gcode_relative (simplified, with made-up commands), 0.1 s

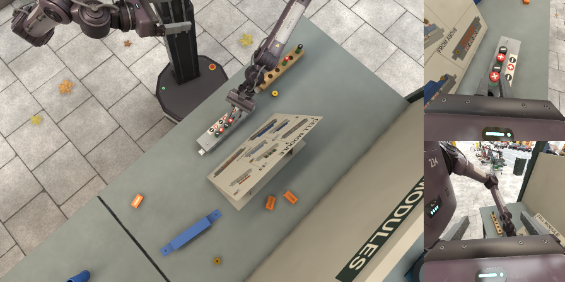R 306 -103 1369, 3 95 -32, 99 2 16, 110. L 511 -12 905, 38 -62 -69, -85 -52 -1, 19. Base. Camera 808 -242 1976, -23 11 -97, 43 90 0

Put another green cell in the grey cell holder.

T2 G91 G1 X-0.4 Y0.0 Z-3.3 A0.0 B0.0 C0.0 S0.4
